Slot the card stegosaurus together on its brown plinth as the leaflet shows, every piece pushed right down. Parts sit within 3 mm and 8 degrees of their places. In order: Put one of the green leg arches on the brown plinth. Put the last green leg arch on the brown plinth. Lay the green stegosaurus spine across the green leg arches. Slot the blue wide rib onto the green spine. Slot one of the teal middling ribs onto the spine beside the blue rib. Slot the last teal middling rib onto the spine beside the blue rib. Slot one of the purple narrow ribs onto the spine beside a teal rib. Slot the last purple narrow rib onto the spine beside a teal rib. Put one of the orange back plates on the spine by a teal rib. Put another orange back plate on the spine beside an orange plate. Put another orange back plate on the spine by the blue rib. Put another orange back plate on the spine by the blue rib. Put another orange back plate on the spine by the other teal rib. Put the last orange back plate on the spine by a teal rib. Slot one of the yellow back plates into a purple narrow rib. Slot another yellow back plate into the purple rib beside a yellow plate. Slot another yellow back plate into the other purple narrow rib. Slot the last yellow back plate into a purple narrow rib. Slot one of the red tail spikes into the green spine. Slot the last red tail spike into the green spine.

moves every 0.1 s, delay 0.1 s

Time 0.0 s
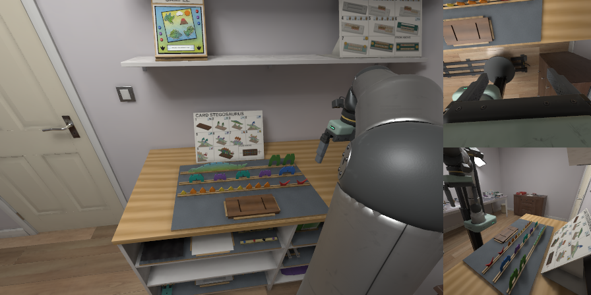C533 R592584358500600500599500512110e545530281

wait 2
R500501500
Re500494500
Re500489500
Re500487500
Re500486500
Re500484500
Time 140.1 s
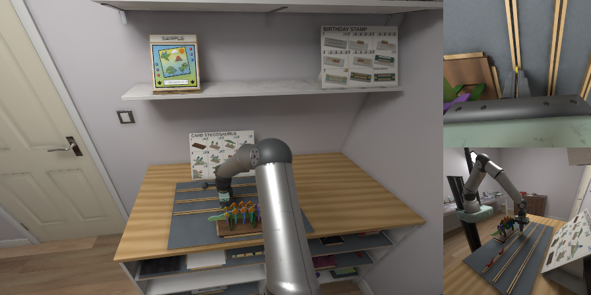C533 R504685394500600500488500599003e534563335

R506458496
R512452492
R518451489
R525453485
R530457482
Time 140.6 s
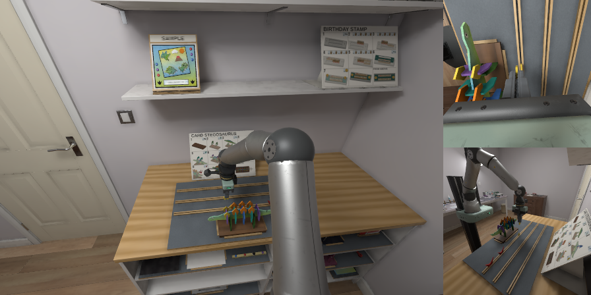C533 R510660390500600500488500599003e540548319

R535463479
R539470476
R543479474
R544490473
R539507476
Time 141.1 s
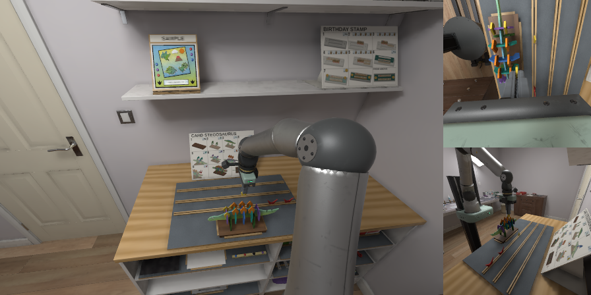C533 R532644377500600500488500599003e547536300

R531520482
R519526489
R509525494
R503520498
R501513500
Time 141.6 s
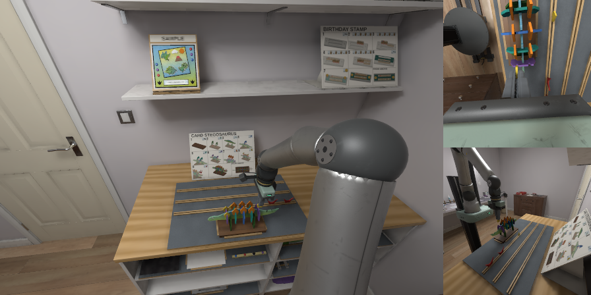C533 R544655370500600500488500599003e550538302

R500506500
hold
hold
hold
R500501501
R500503501
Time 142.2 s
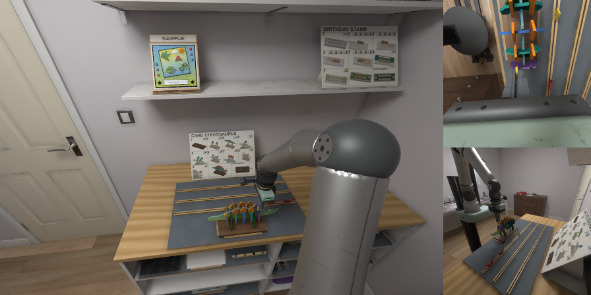C533 R544657370500600500488500599003e551538303

R500504500
R500504500
R500505500
R500505500
R500505500
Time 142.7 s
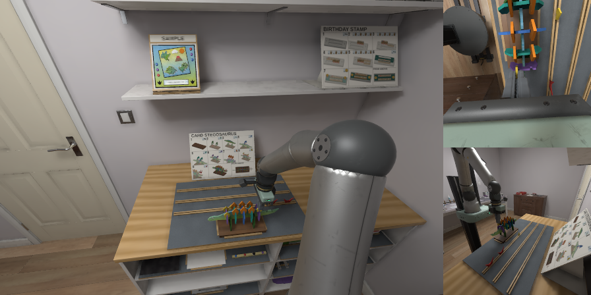C533 R544660370500600500488500599003e551539304

R500505500
R500505499
R500505499
R499505500
R499505500
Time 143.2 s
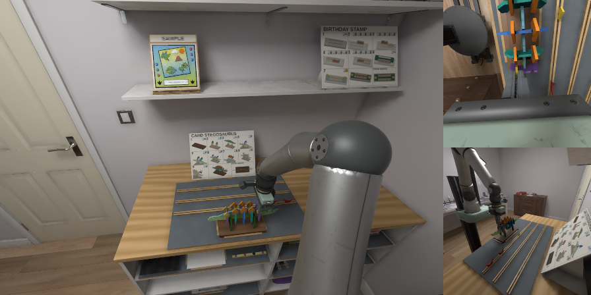C533 R544663370500600500488500599003e551540306

R500504500
R500503500
hold
hold
R500501500500500500512
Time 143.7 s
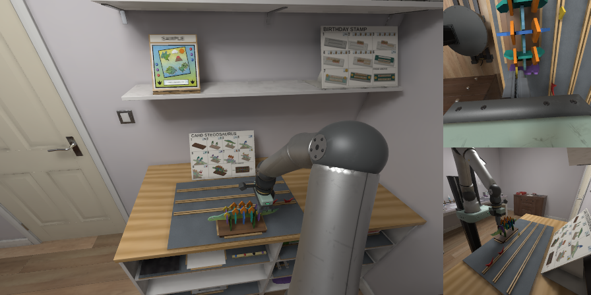C533 R544664370500600500488500599003e551541307

hold
hold
hold
R500494500
R500484500
R496474504
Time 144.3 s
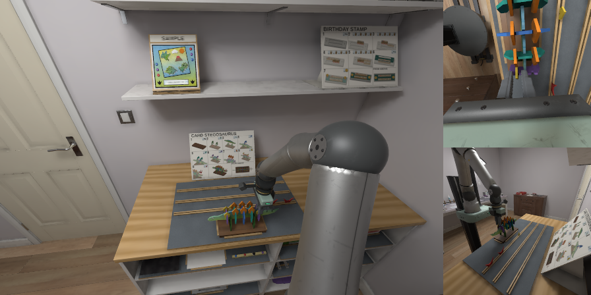C533 R544662370500600500488500599015e551540305

R489466510
R479469520
R467480529
R461497535500500500500
R461513536
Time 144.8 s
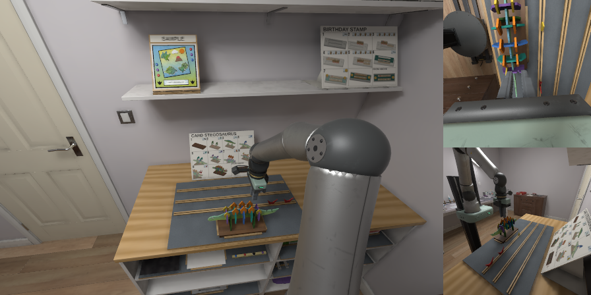C533 R532648380500600500488500599015e546541308

R466529531
R472541525
R480547518
R488547511
R494543506
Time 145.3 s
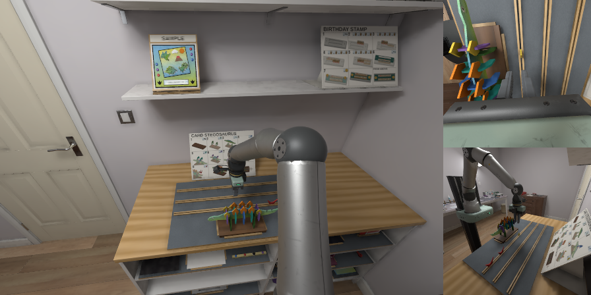C533 R517668394500600499488501599015e541556328

R497534503
R498525502
R500518501
R501511500
hold
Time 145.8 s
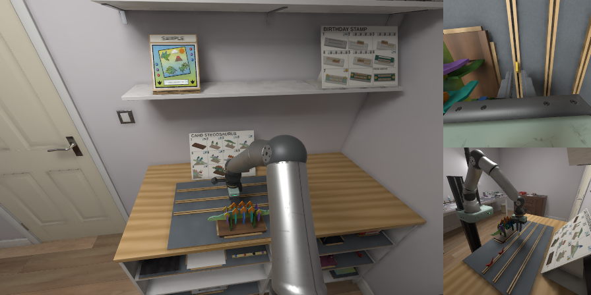C533 R515683396500600500488500599015e539563334

hold
R500500500
hold
R500504500
R500510500499500500500
R500513500
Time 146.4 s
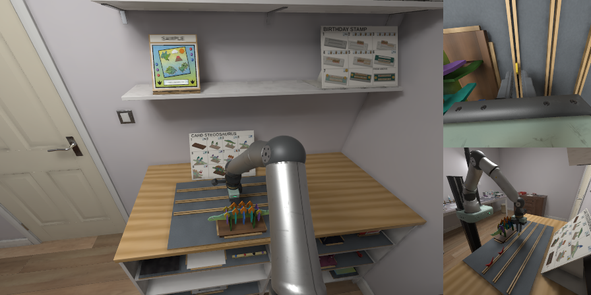C533 R515685396500600500488500599015e539564335

R500512500499500500500
R499508500
hold
R500500500500500500485
hold
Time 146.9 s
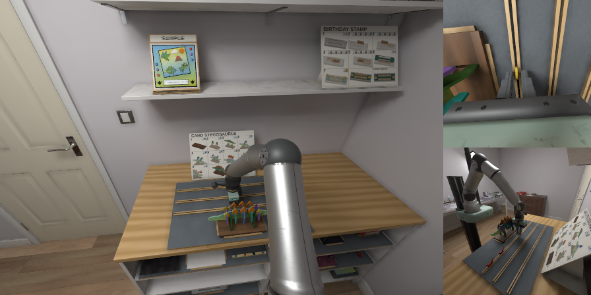C533 R515689396500600498488502599014e539567337

hold
hold
R500494500
R500483500
R502471499
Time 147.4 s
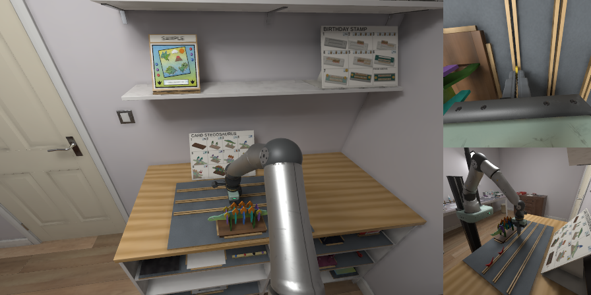C533 R515685396500600499488501599003e539564335

R505462497
R510456494
R515454489500500500500
R521453486
R525456483500500500500
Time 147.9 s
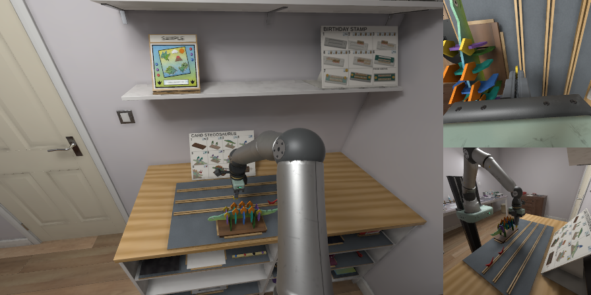C533 R522661391500600499488501599003e544550321

R529460480
R534465478500500500500
R534479478
R531500479
R523516485
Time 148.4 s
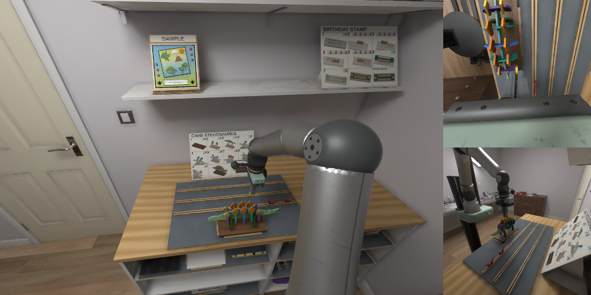C533 R539648379500600500488500599003e549539305

R512522493
R504521498
R501516499
R500509499
R500503500
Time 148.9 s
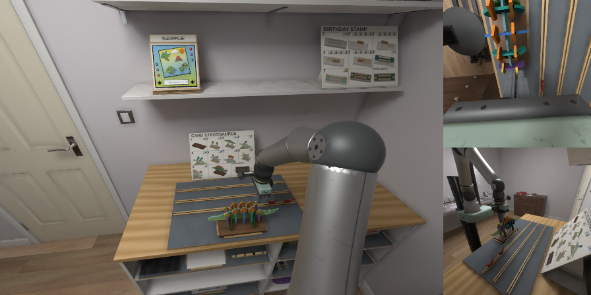C533 R543657377500600499488501599003e551541308

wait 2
R500500500
R500501500501500500500
R500502500
R501504500
R500505500
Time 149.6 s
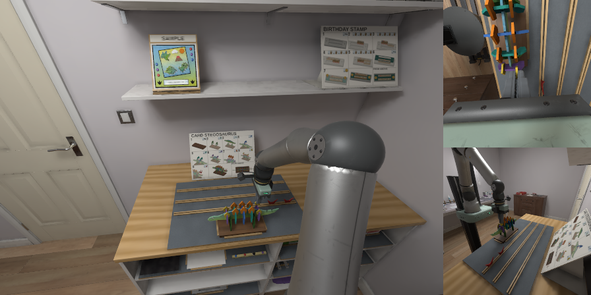C533 R543658377500600501488499599003e551542308

R500505500
R500505500
R500505500
R500505500
R500505500
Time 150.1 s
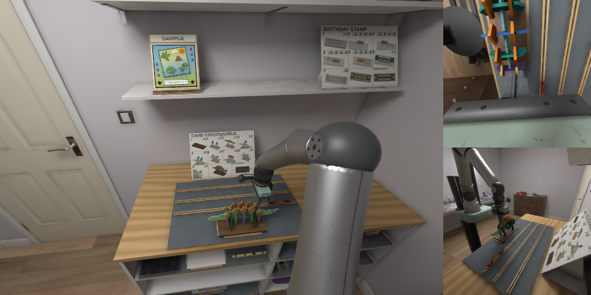C533 R543661377500600500488500599003e552543310

R500505500
R500505500
R500504500
R500503500
R500502500
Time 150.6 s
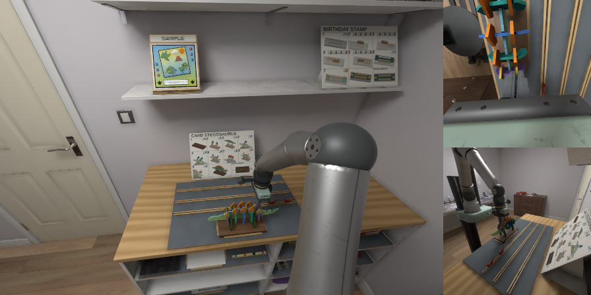C533 R543663377500600500488500599003e552543311

hold
hold
R500501500500500500512
hold
hold
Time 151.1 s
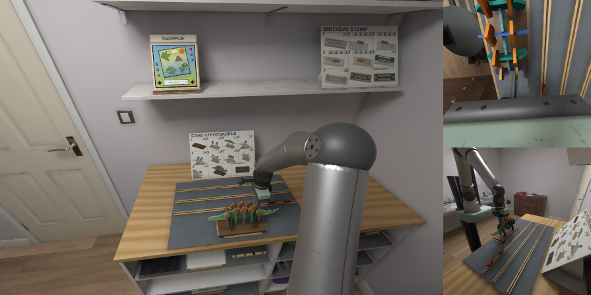C533 R543664377500600501488499599015e552544311

hold
R500498500
R500489500
R502480502
R513483513
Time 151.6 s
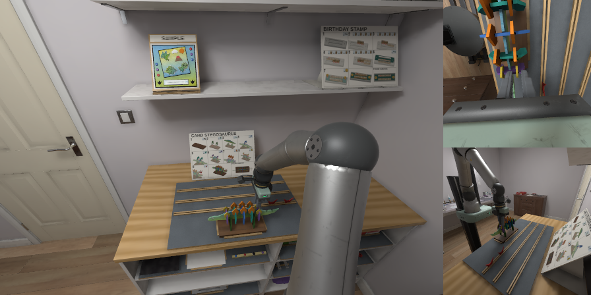C533 R543659378500600501488499599015e552542309

R525493526
R532509534
R535523536
R533534535
R528538529
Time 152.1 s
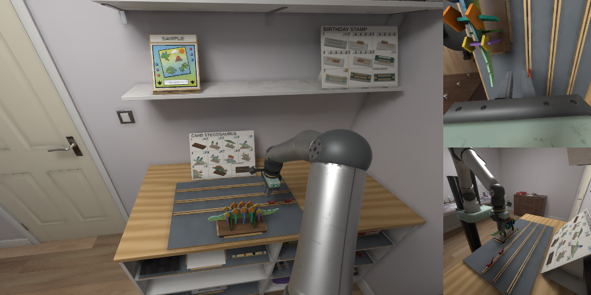C533 R560666395500600500488500599015e561554322

R519535520
R512531512
R506523506
R501515502
hold
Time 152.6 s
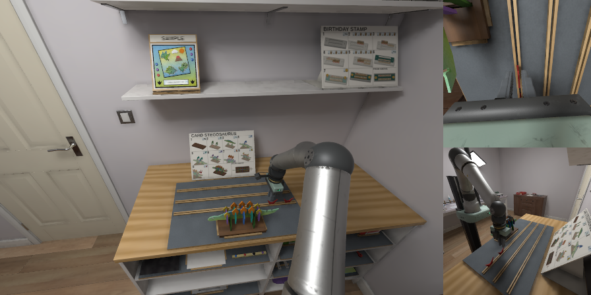C533 R566681401500600500488500599015e565565331

R500502500
hold
hold
R500506500
R500513500
R500518501
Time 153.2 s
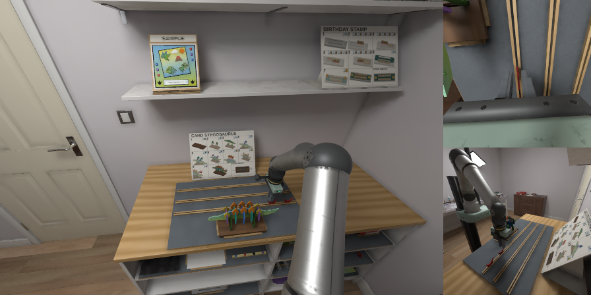C533 R566683401500600500488500599015e565567332

R500518501
R499514500
R499509500
R500505500
R500501500500500500485
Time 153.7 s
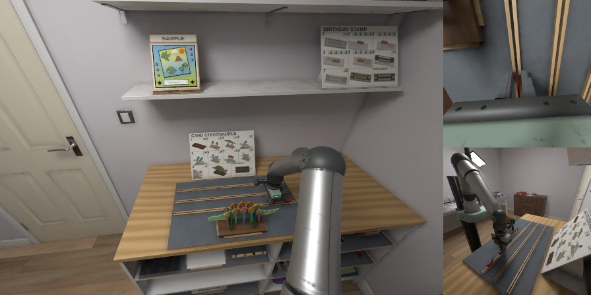C533 R566691402500600500488500599015e565571335

hold
R500500500
hold
R500498500
R500488500
R500478499500502500500
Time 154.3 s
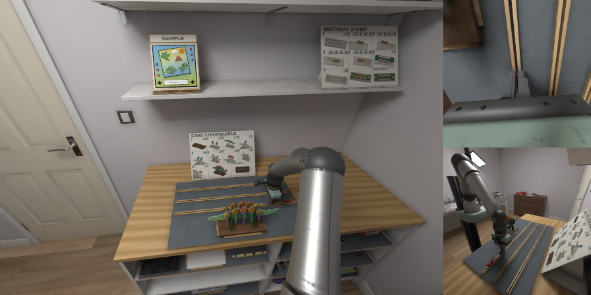C533 R566690401500600500488500599003e565570334

R499476497499510500500
R498480496499518500500
R496483494500523500500
R496484491500525500500
R495484490500526500500
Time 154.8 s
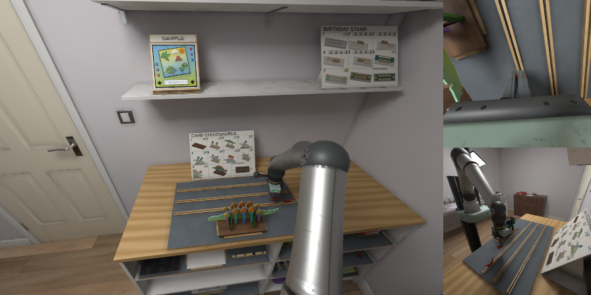C533 R565678399500600500518500598003e560561329

R494485489499527500500
R493486488499526500500
R493487488500526500500
R494487487500527500500
R494488487500526500500
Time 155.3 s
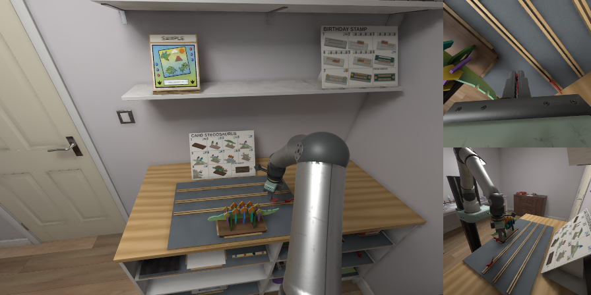C533 R561670393500600500564500577003e553553323

R493488486500526500500
R492489486500526500500
R492489485500526500500
R492491485499526500500
R491494483499524501500
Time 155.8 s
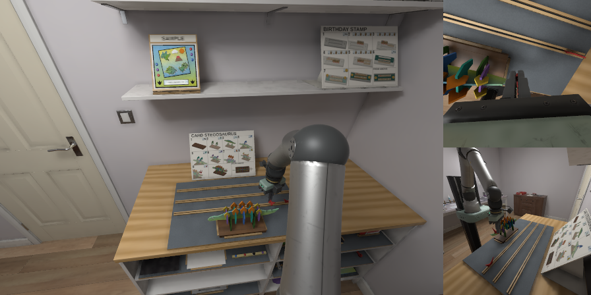C533 R557664385500600500594499535003e545546316

R491498483500519501500
R495503489500511500500
R498507497
R500506500
R500502500500500500500
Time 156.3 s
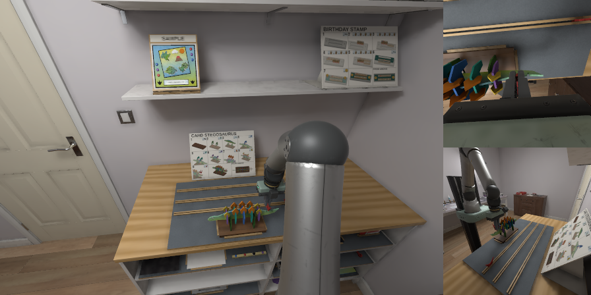C533 R554665379500600500599500512003e543544314

hold
R500500500
hold
R500501499
R499503499
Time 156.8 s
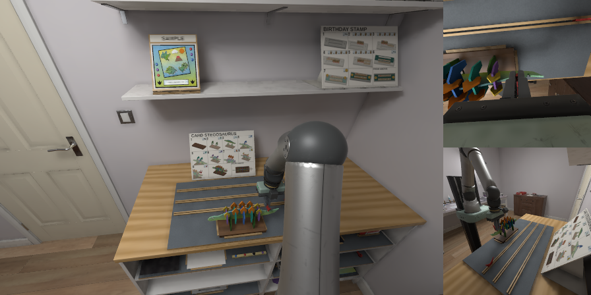C533 R554665379500600500599500512003e543544314

R499504500
R500505500
R500505500
R500505500
R500505500
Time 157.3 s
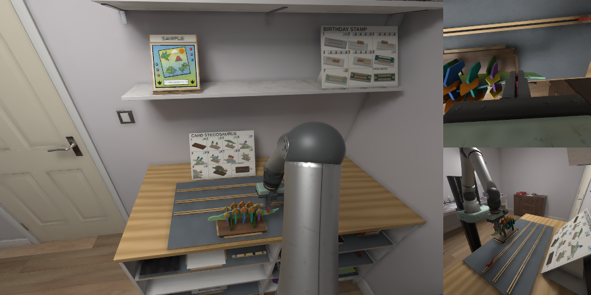C533 R554668379500600500599500512003e543545316

R500505500
R500504500
R500505500
R500505500
R500505500
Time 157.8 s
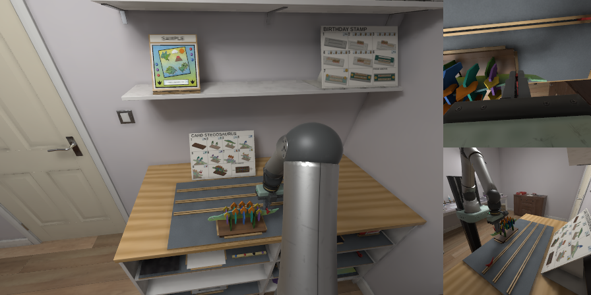C533 R554670379500600500599500512003e543547317

R500503500
R500502500
hold
hold
R500500500500500500512
